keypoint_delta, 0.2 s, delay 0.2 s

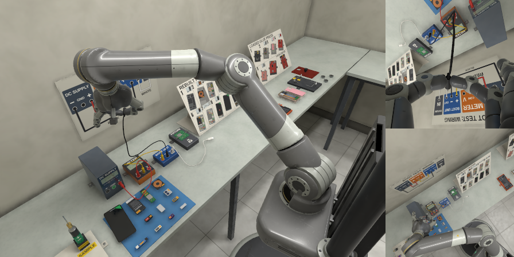R -277 495 705, -7 87 48, -99 -2 -10, 4, tips 0 -17 158, 30 94 176, 0 10 161, -30 94 177. Base. Camera 1721, -4 63 77, 100 6 0

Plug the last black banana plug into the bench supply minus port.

R456555454479510481491511472t500518488i500499499m500472480r500500500 B500500500
